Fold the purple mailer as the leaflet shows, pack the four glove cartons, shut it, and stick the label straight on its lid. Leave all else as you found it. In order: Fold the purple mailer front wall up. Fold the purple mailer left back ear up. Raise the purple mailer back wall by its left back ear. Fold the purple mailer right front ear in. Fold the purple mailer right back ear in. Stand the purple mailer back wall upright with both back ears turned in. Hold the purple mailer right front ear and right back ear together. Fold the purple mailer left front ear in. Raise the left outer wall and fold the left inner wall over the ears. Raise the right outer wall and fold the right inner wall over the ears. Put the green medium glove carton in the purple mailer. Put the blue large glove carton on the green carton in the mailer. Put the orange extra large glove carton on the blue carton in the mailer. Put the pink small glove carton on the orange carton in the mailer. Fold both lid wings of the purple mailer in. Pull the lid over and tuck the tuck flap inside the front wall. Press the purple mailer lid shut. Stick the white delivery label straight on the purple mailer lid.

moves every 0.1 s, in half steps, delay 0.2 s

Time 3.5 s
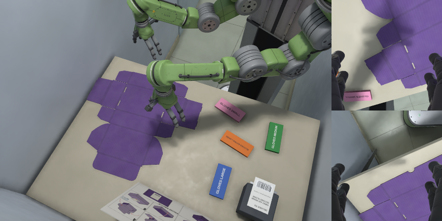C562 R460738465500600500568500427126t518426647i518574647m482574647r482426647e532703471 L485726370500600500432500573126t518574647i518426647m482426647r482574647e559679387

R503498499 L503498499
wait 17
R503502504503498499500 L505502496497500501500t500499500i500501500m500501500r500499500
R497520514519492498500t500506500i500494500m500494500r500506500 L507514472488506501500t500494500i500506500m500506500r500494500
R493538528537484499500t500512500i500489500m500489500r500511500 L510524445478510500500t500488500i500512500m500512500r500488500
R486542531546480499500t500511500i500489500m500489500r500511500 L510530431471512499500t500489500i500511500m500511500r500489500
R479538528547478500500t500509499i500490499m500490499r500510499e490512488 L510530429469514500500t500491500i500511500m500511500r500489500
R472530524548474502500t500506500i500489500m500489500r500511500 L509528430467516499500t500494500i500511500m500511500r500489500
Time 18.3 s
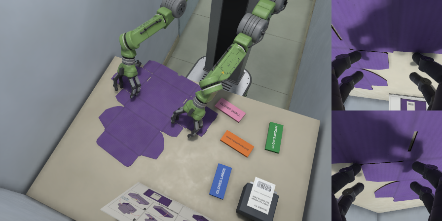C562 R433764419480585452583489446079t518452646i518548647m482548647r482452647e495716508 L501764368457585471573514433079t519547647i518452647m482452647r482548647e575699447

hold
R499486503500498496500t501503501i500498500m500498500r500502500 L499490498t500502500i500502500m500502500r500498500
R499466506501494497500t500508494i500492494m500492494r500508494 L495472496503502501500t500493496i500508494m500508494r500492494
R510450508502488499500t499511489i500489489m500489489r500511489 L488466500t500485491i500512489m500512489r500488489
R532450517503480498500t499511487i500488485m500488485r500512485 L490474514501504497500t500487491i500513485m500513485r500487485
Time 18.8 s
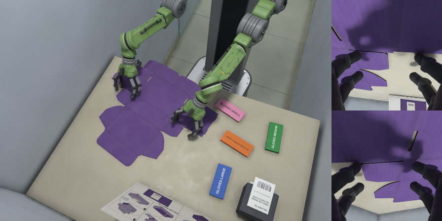C562 R433764419481586453583489446078t519453647i518547647m482547647r482453647e495715508 L501764368457586471573514433084t518552646i518452647m482452647r482548647e575699447

R555454524506472498500t500511490i500489489m500489489r500511489 L489486528501504494500t500493493i500504493m500504493r500496493
R573458529509466499500i500490494m500490494r500510494 L490496537503506493500t500497496i500503494m500503494r500497494
R584462532509462499500i500496498m500497498r500504498 L491504539503506493500
R589464531511458498500t500502499i500496499m500496499r500504499 L490506540503506493500t500499499
R590466530511458498500t500503499i500498500r500502500 L490510540502506492500t500498496
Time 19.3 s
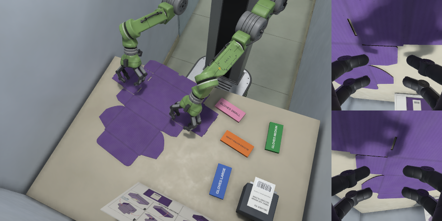C562 R443752424491588454593491464042t519471631i518529631m482529631r482471631e498712511 L498759373459587474571513431053t518535635i518467633m482467633r482533633e573696448

R590466530511458498500t500498503i500492498m500491498r500508498 L489510542502506492500t500498499i500502499m500502499r500498499
R584468535513458501500t500502500i500499500m500499500r500501500 L486506542505504492500t500499500i500499500m500499500r500501500
R574470538515456505500 L484504538505500492500t500499498i500499500m500499500r500501500
R560478542517454513500m500503501 L478504536505496492500
R545484545519452519500 L474502533505494492500t500499498e475504502
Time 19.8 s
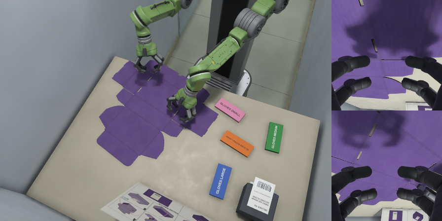C562 R467743432506592462600493500034t519472632i518523630m482522629r482477630e505709517 L495761383464591478569509428048t518533633i518469630m482469630r482531630e572696452

R529494550522450527500e517488515 L467498530504490491500e468506499
R519504552522450531500 L463498528505486490500e462496496
R513522551515454535500e509500511 L465496527506486491500e459492491
R511542547508458535500 L469496526507488489500
R512560542495462534500 L474496523509492487500
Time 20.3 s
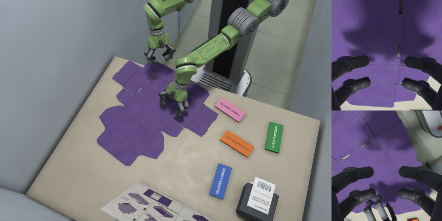C562 R477740445499598480590509543034t519475631i518525630m482525630r482475630e510707522 L487762392474594479575506434048t518532631i518468630m482468630r482532630e565695452

R514576536487464532500 L475494520510494486500
R513590532482466531500 L480496520512498485500
R511590529479470527500 L483494518512500485500
R506556517486482519500 L490496511506500491500
L498498504
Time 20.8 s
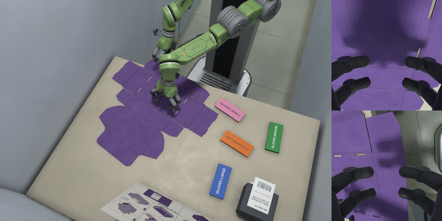C562 R480757455477593472563536569034t519475631i518525630m482525630r482475630e519719543 L480761398487598486580502440048t518532631i518468630m482468630r482532630e553690448

Le500534500
L503500501500500500500
hold
hold
hold
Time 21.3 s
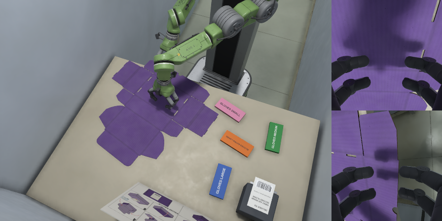C562 R480764457472589464554546571034t519475631i518525630m482525630r482475630e522721552 L479761400491599489580500440048t518532631i518468630m482468630r482532630e549688447

R501500502 L503498501
hold
hold
hold
R502520499e499498498 L503522501e499518498
R502538499e500496500 L503544501e499534498
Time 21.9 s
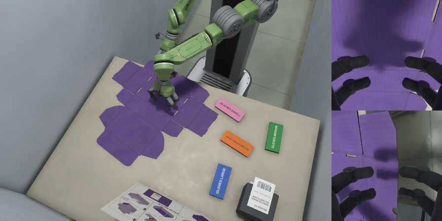C562 R480765457472589464554545571034t519475631i518525630m482525630r482475630e522721552 L479761400491599489580500440048t518532631i518468630m482468630r482532630e549688447

R500540496e501496502 L504550502e499540498
R495532492e499496498 L503540501e500534500
R489518483e498496494 L503528501e499522498
R484504479 L501518502i500500501
R486490478 L504520502
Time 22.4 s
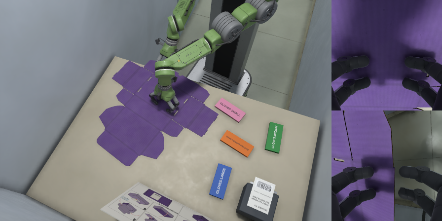C562 R479773456472589464554545571034t519475631i518525630m482525630r482475630e522720551 L479771400491599489580500440048t518532630i518468629m482468630r482532630e549696447

R487476480502500499500 L504522502t500500502
R490460485 L504522502i500499503
R490448485503500498500 L504522502t500500503
R486444478503500498500 Li500499504
R482444469502500496500i500497499m500497499
